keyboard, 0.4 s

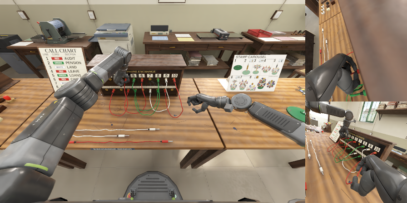R 217 454 372, -53 85 1, -54 -34 77, 7, tips 17 31 106, 18 63 108, 7 44 74, -10 41 66, -21 39 60. L -190 442 579, 34 92 20, 92 -37 16, 0, tips 17 -37 105, 20 -55 107, 7 -44 67, -10 -42 59, -22 -41 53. Base. Head 0 46. Camera 611, 0 73 68, 100 0 0

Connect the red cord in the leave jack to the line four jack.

R> f1 w1 L> a4 r13 s22 e1 z8 thumb 0 5 1 index -2 -6 2 middle 0 0 4 ring 0 1 3 little 0 1 3
